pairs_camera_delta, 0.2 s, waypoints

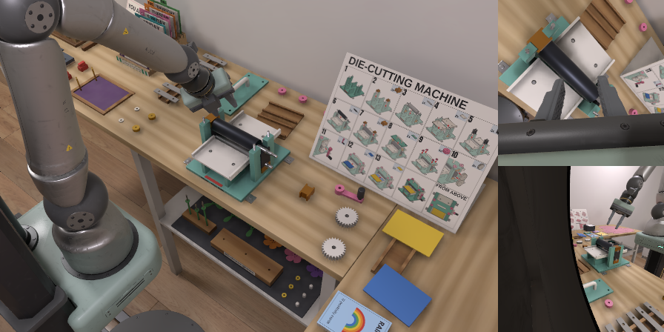R -61 -145 1167, 35 28 90, 89 -41 -22, 41. Camera 981, -5 -67 -74

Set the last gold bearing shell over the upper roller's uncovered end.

position x=+23 y=+17 z=-11 rotation rx=-5.5 ry=-4.7 rz=-14.7
